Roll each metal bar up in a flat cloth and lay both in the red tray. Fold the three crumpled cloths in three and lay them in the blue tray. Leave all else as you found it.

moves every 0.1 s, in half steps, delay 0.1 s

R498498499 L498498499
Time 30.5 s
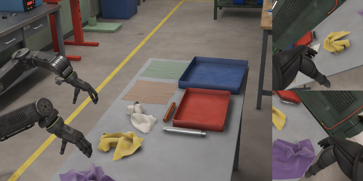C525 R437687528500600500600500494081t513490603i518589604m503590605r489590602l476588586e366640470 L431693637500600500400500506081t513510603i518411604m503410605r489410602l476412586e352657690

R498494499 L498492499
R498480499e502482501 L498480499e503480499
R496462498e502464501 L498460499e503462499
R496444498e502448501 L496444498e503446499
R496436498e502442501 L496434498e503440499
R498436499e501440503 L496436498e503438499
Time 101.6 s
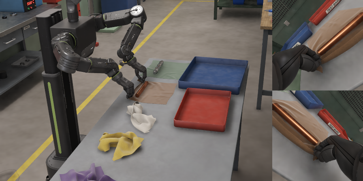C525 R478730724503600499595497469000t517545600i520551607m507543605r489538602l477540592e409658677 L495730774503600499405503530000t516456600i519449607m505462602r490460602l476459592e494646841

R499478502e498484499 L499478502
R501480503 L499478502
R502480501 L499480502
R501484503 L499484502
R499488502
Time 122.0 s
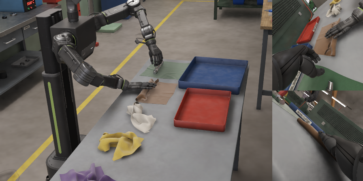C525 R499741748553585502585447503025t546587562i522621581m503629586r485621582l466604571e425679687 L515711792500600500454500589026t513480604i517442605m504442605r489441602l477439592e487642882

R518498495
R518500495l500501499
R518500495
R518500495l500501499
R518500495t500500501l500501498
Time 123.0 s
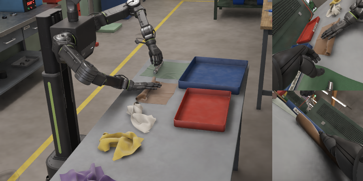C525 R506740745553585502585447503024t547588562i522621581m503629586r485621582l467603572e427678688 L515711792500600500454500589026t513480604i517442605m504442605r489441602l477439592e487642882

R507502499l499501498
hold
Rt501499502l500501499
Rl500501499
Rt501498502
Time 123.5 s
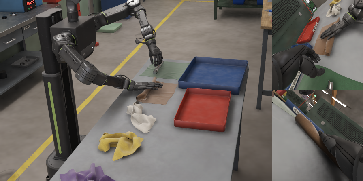C525 R507740745553585502585447503025t548587562i522621581m503629586r485621582l466603572e428678688 L515711792500600500454500589026t513480604i517442605m504442605r489441602l477439592e487642882

Rl500501499
Rt500499502
Rt499499502
hold
R497494501 L496500498498500499500
R496482498e502484496 L495500496496498498500
R493472497e499478493 L493500491493496497500
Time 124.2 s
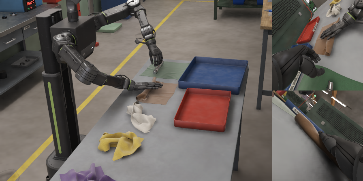C525 R507740745553585502585447503025t546587563i522621581m503629586r485621582l466604570e428678688 L515711792500600500454500589026t513480604i517442605m504442605r489441602l477439592e487643882

R488470497t500501499 L492498488492494494500
R480476491 L489498484490492493500
R472484484 L488500482487488490500
R464490472503500499500 L486504477485484489500
R453494462504500500500 L484504471481482488500
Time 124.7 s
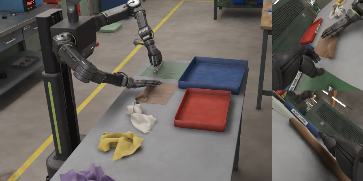C525 R505735743553585502585447503025t547587563i522621581m503629586r485621582l466605570e426675685 L514711790504600494450507586026t513480604i517442605m504442605r489441602l477439592e487644882

R444496454506500501500t501500500e432490466 L481506468481482488500
R439496450e426486466 L478508464480482487500
R442498453504500500500e428488471 L476510459480484487500
R448498460504500500500t498501500e434488476 L473512456480482487500
R459500469504500500500t497501500e448494484 L471514451481482488500
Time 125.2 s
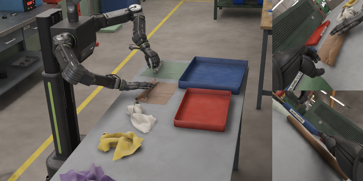C525 R494735734553585505585447502025t548587563i522621581m503629586r485621582l466605570e412673679 L511712782514597483441522578026t513480604i517442605m504442605r489441602l477439592e489654881

R468500478 L468516447481482488500
R476502485 L466516442480482485500
R480504491t501500500 L463518438480482487500e516558433
R483504495 L461520435480482487500
R486506496 L458522430480484487500
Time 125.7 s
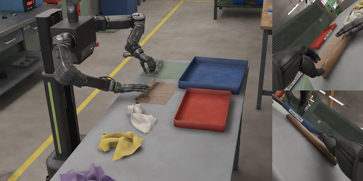C525 R488735730553585506585447501024t545588563i522621581m503629586r485621582l466605570e403672676 L506716771526593473434537566026t513480604i517442605m504442605r489441602l477439592e493666871

Rt501500500 L456524426480482485500
L455524422480482485500e496568398
Rt501500500 L462520438485486489500
L475512461490492493500
hold
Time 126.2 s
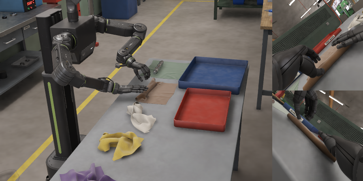C525 R486736729553585506585447500025t547587563i522621581m503629586r485621582l466605570e402672676 L498720755538586465431551552026t513480604i517442605m504442605r489441602l477439592e493679852

Rt501500500
Rt499500500
hold
Rt498501500 Li500499500
Rt499501500 Lt515493500i501488501m500495502r500499500
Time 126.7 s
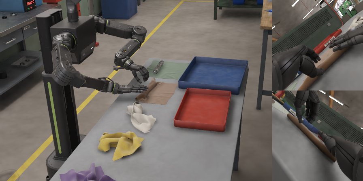C525 R486736729553585506585447501025t548587563i522621581m503629586r485621582l466605570e402672676 L497721753539585464431553550026t513480604i517442605m504442605r489441602l477439592e493681849

Rt501500500 Lt535477492i502469497m499475503r499490501l499496500
Rt501500500 Lt543461479i504450486m500455498r498470500l496487498
Rt501500500 Lt529450466i504454480m500445486r496448487l492470490
Rt501500500 Lt503451463i503470481m501454478r497450480l491465483
Rt499500500 Li501485487l494472483
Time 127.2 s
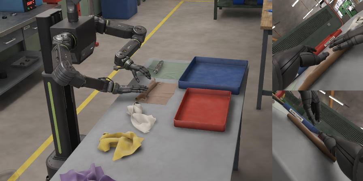C525 R486736729553585506585447501025t547587563i522621581m503629586r485621582l466605570e402672676 L497721753539585464431553550036t557446588i521395596m503400605r487412602l473426590e493681849

Li501493492
Lt494495497m500496496r500495495l499494494
L499500502t497498500m500498498
L499512502i500499499
L499522502m500499499
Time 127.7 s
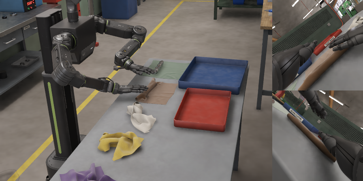C525 R486736729553585506585447501025t546587562i522621581m503629586r485621582l466605570e402672676 L497721753539585464431553550025t548413563i523380581m504372586r485379582l467397572e493681849

L498532504
L498534504
L497536503
L497536501
L497536501e493516495
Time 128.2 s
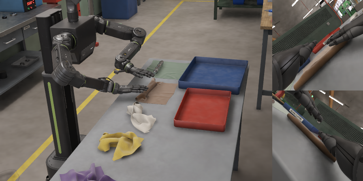C525 R486736729553585506585447501025t546587562i522621581m503629586r485621582l466605570e402672676 L497727753539585464431553550025t547413563i523379581m504371586r485378582l467397572e492684850

L499534502
L499534502
L498532504
L498522504
L499512502
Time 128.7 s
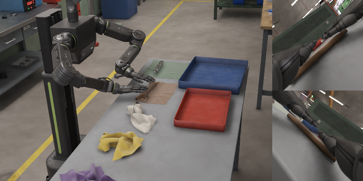C525 R486736729553585506585447501025t546587562i522621581m503629586r485621582l466605570e402672676 L497734753539585464431553550025t547413563i523380581m504371586r485378582l467397572e490688849

hold
hold
hold
R499504502 L499502502
R500508500 L499506502
R502512501 L499510502
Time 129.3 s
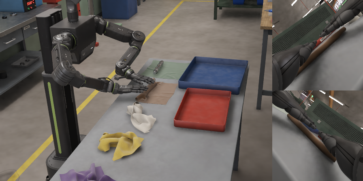C525 R486736729553585506585447501025t546587562i522621581m503629586r485621582l466605570e402672676 L497736753539585464431553550025t547413563i523380581m504371586r485378582l467397572e490689849

R502512501 L499512502
R502512501 L498512504
R500512500 L498512504
R499512502 L498512504
R499512502 L499514502
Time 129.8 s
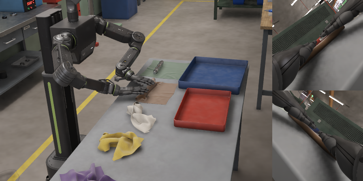C525 R487739728553585506585447501025t546587562i522621581m503629586r485621582l466605570e403674677 L497739753539585464431553550025t547413563i523380581m504371586r485378582l467397572e489691849

R501512503 L497514501e501502494
R502512501 L499512502
L499508502
R499504502
hold
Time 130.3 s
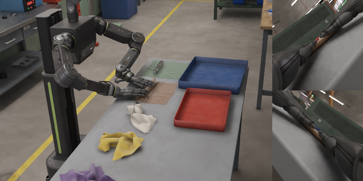C525 R487741728553585506585447500025t546587562i522621581m503629586r485621582l466605570e404675677 L497741753540584464432553550025t547413563i523380581m504371586r485378582l466395570e489692848

Ll500503503
hold
Ri500499500 Ll501504504
Ll501503503
R502498501 L500502500l501504505
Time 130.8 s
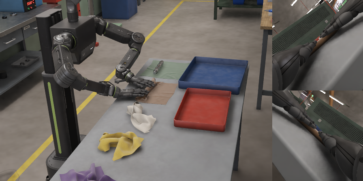C525 R487742729553585506585447501025t546587562i522621581m503629586r485621582l466605570e404676677 L497741753540584464432554550025t547413563i523380581m504371586r485378582l466395569e489692848

R507498499 L507502499l501504506
R514498497 L512500498l500504505
R518498495 L517500496l500505506
R519498495 L517502496l500504505
R519498495i500500501 L519502495l500505505
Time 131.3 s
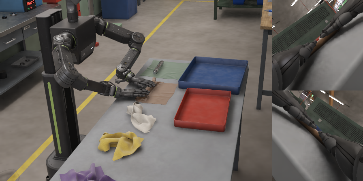C525 R489742728553585506585447501025t546587562i522620581m503629586r485621582l466605570e405675677 L498741753540584464432554550025t547413563i523380581m504371586r485378582l467396570e489691848

R519498495 L519502497l500504505
R519498495 L519502495
R519498495e518492503 L519502495l500504504
R519498495i500500499e518492503 L519502495l500504504
R519500495 L519502495
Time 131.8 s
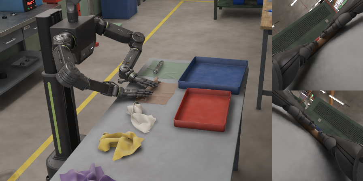C525 R493741727553585506585447501025t546587562i522620582m503629586r485621582l466605570e407675678 L502741752540584464432554550025t547413563i523380581m504371586r485378582l467397572e489691848

R519500495 L519502495l500503502
R519498497i500501500 L517500496l499502501
R519498495 L517500496t499500500l499500500
R519498495 L519500495l499499499
R519500495 L521500496l500499499
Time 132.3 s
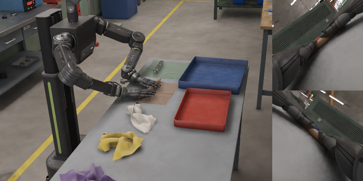C525 R497741725553584507585447501025t547587562i522621581m503629586r485621582l466605570e410675678 L506741750539584464432553550025t547412562i523380581m504371586r485378582l467400575e489690847

R518500495i500501499 L519500495l500498498e503492493
R519500495 L519500495t499501502
R519502495 L519500495l500498498
R520502494t500499502 L519502495t498501503l500499499
R520502494 L519502495
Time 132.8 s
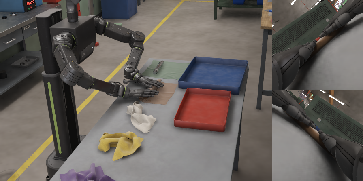C525 R501741724553584507585447501025t547588561i522622580m503629586r485621582l466605570e412675679 L509741749539584463432553550025t547413561i523380581m504371586r485378582l466398572e490689846

R520502494 L521502496
R520502494t499499503 L520502494
R519502495 L522502494t497500503
R517502496t498499503 L519502495
R512502498
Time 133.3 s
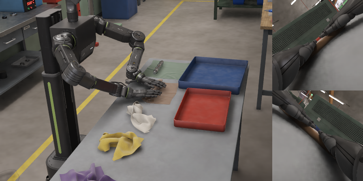C525 R505741723553584507585447500026t548587562i522622580m503629586r485621582l466605570e414675680 L513741748539584463432554550025t548413562i523380581m504371586r485378582l466397572e490689846

Lt497501503
Rt498499502 Lt499501503
Lt498501503
hold
hold
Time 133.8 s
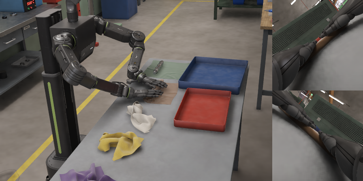C525 R506741723553584507584447500026t546587563i522622580m503629586r485621582l466605570e415675680 L514741747539584463432554550025t547413563i523380581m504371586r485378582l466397572e490688845

Lt497501503
R500504500
Lt499501502
Rt498500502 Lt499501502
hold
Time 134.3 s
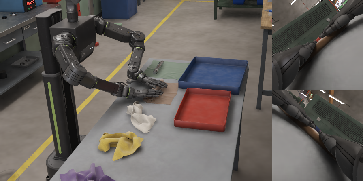C525 R506741722553584507584446500026t546587562i522622580m503629586r485621582l466605570e415675680 L515741747539584463432554550025t546413563i523380581m504371586r485378582l466397572e490688845

Rt497500501
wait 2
Rt497500502
Rt498500502
hold
Rt498499502
Lt499500502
hold
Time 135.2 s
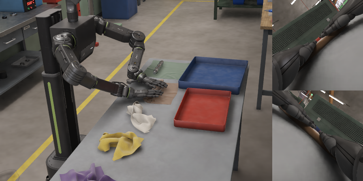C525 R506741723553584507584446501025t544588562i522622580m503629586r485621582l466605570e415675680 L515741747539584463432554550025t547413563i523380581m504371586r485378582l466397572e490688845

Rt498500502
Rt499499502 Lt499501502
Lt498500502
hold
Rt498500502
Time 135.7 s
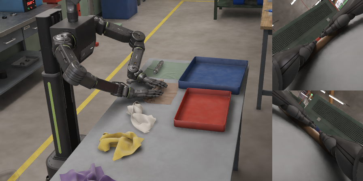C525 R507741723553584507584446501025t544588562i522622580m503629586r485621582l466605570e415675680 L515741747539584463432554550025t547413562i523380581m504371586r485378582l466397572e490688845

Rt497500502 Lt499501502
hold
Rt499499501 Lt498501502
Rt499499501
hold
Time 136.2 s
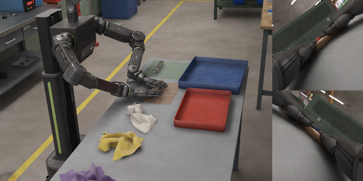C525 R506741723553584507584447501025t543588562i522622580m503629586r485621582l466605570e415675680 L515741747539584463432553550025t547413562i523380581m504371586r485378582l466397572e490688845

Rt499500502
Rt498500502
Rt497500502
Rt499499501 Lt501501502
Lt499501502
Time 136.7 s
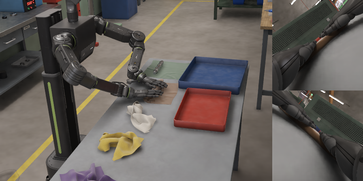C525 R506741723553584507584447501024t543588562i522622580m503629586r485621582l466605570e415675680 L515741747539584463432553550025t546413562i523380581m504371586r485378582l466397572e490688845

hold
Rt498500502
hold
hold
Rt499499502 Lt501502502
Lt498501503
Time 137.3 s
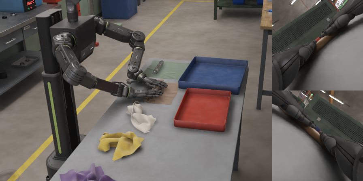C525 R506741723553584507585447501024t543588562i522622580m503629586r485621582l466605570e415675680 L515741747539584463432553550025t546413562i523380581m504371586r485378582l466397572e490688845

hold
Lt496500503
hold
Rt497500501 Lt496500502
Rt498500501 Lt497501502
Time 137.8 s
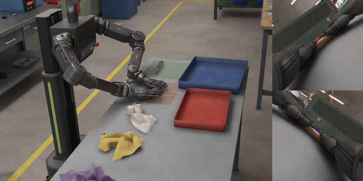C525 R507741722553584507585447500025t543588562i522622580m503629586r485621582l466605570e415675680 L515741747539584463432553550025t546413563i523380581m504371586r485378582l466397572e490688845

Rt499499501
Rt499499502
Rt496500502 Lt500501502
Rt498500502 Lt498500502
Lt497500502
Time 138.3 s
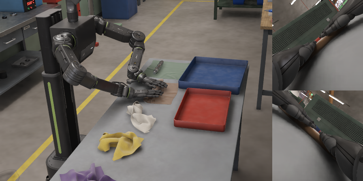C525 R507741722553584507585447501024t543588562i522622580m503629586r485621582l466605570e415675680 L515741747539584463432553550025t545413562i523380581m504371586r485378582l466397572e490688845

Rt499499502
Rt500499502
Lt498500502
Lt496500502
hold
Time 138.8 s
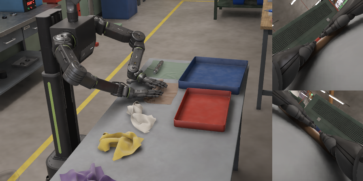C525 R507741722553584507585447501024t543588562i522622580m503629586r485621582l466605570e415675680 L515741747539584463432553550025t545413562i523380581m504371586r485378582l466397572e490688845

Lt497501502
hold
Lt497500502
Rt497500501 Lt500501502
Rt499499501 Lt498500502
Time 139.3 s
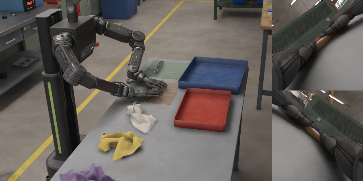C525 R507741722553584507585447500024t544588562i522622580m503629586r485621582l466605570e415675680 L515741747539584463432553550025t544413562i523380581m504371586r485378582l466397572e490688845

Lt497500502
hold
Rt500499502 Lt496500502
Lt497500501
Rt500499502
Rt499499502
Rt496500502
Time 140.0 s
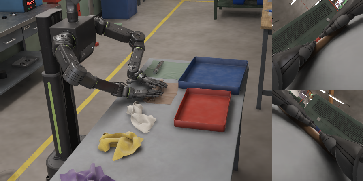C525 R507741722553584507585447500025t543588562i522622580m503629586r485621582l466605570e415675680 L515741747539584463432553550024t544412562i523380581m504371586r485378582l466397572e490688845

Rt498500502 Lt497500502
Rt500499502
Rt497500501
Rt499499501 Lt498501502
hold
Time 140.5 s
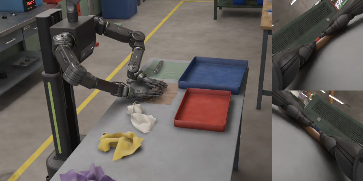C525 R506741722553584507584447501024t543588562i522622580m503629586r485621582l466605570e415675680 L515741747539584463432553550024t545412562i523380581m504371586r485378582l466397572e490688845

Rt499500502
Lt496500502
hold
Rt499499501 Lt497500502
Rt497499501
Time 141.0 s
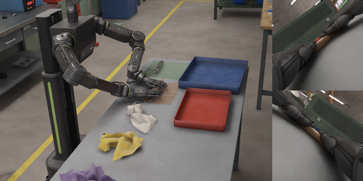C525 R506741723553584507584447501024t544588563i522622580m503629586r485621582l466605570e415675680 L515741747539584463432553550024t544412562i523380581m504371586r485378582l466397572e490688845

Rt498499501 Lt497500502
Rt501498502
Rt501499502
Lt497501502
Lt498501502
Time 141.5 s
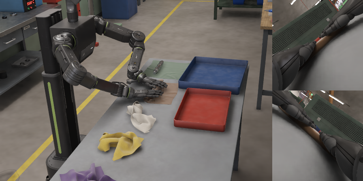C525 R507741722553584507585447500025t543588562i522622580m503629586r485621582l466605570e415675680 L515741747539584463432553550024t544412562i523380581m504371586r485378582l466397572e490688845

Rt498500502 Lt498501502
Rt499499502
hold
Rt498499502 Lt500501502
Lt498500502
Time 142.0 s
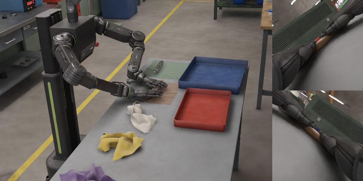C525 R507741722553584507584447500024t543588562i522622580m503629586r485621582l466605570e415675680 L515741747539584463432553550025t544413562i523380581m504371586r485378582l466397572e490688845

Rt497500502 Lt497500502
Rt499499501 Lt497500502
Rt497500501 Lt496500502
Rt500499501 Lt497500502
Rt499500502
